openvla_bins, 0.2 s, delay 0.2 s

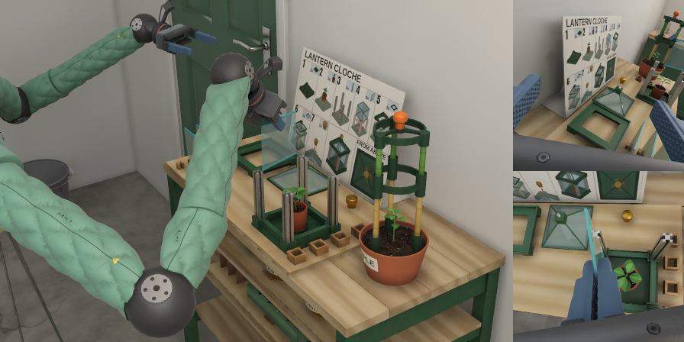R 48 -104 1659, 47 43 77, 74 29 -61, 2. L -161 -359 2137, 84 32 -43, -54 39 -75, 110. Base. Camera 970, -4 -88 -47

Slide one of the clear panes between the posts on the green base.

147 139 114 129 144 137 1 128 128 128 128 128 128 255 128 128 128
